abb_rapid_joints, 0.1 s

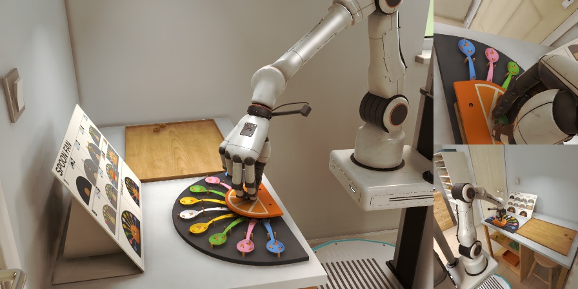R joints -20 5 119 32 33 -72, 536 261 62, 1 -1 -100, 62 78 0, 5, tips 21 52 176, 34 78 178, 9 79 178, -14 61 79, -31 60 72. Torso joints 387. Base. Camera 732 1252 627, -10 -91 -39, -99 12 -2
MoveAbsJ [-19.5,5.4,119.3,32.3,33.1,-72.2], vmax, fine, tool0;
g_MoveTo 5.1;
Set_thumb [21.2,52.3,176.2];
Set_index [34.3,77.9,177.6];
Set_middle [9.0,79.4,178.0];
Set_ring [-14.1,61.2,79.3];
Set_little [-31.2,59.8,72.3];
Set_torso [387.0];
Set_base [0.0,0.0,0.0];

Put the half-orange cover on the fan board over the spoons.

MoveAbsJ [-19.5,6.0,119.7,33.7,32.3,-73.3], vmax, fine, tool0;
g_MoveTo 0.0;
Set_thumb [21.6,65.2,172.1];
Set_index [32.5,72.1,175.7];
Set_middle [8.7,72.5,174.9];
Set_ring [-14.3,61.2,79.1];
Set_little [-30.7,59.7,72.4];
Set_base [0.0,-0.1,0.0];
